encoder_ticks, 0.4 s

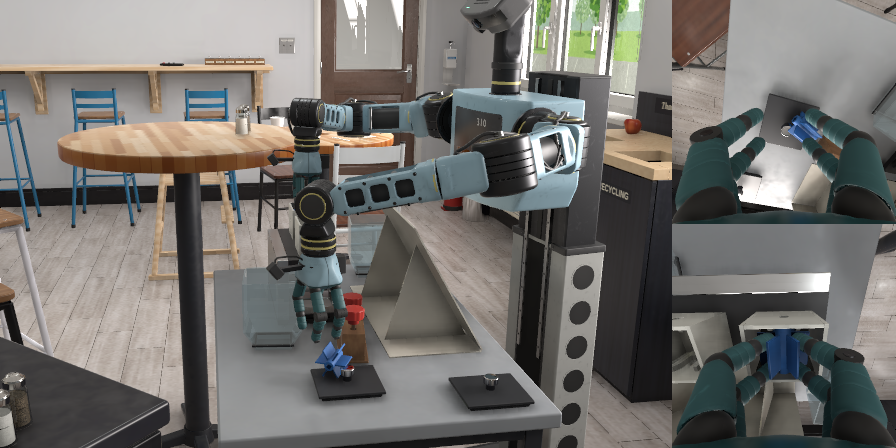R joints 75 61 -69 117 86 -99 154, 428 -237 220, 2 0 -100, -18 -98 -1, 16, tips 19 -17 130, 19 15 130, -19 16 130, -19 -16 130. L joints 92 42 -106 76 -85 76 -51, 556 262 131, -1 0 -100, 11 -99 0, 43, tips 18 30 131, 19 -29 131, -19 -30 131, -19 30 131. Torso joints 674. Base. Camera 925 1404 633, -32 -91 -26, -94 33 1
2896,2747,1263,3382,3024,922,3803,16,19,-17,130,19,15,130,-19,16,130,-19,-16,130,3099,2528,837,2916,1085,2915,1471,43,18,30,131,19,-29,131,-19,-30,131,-19,30,131,674,0,0,2048

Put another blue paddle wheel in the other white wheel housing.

2896,2747,1263,3382,3024,922,3803,40,19,-28,130,19,28,131,-19,27,130,-19,-29,130,3110,2547,829,3053,1058,2904,2026,44,18,30,131,19,-30,131,-19,-30,131,-19,30,131,674,0,0,2048
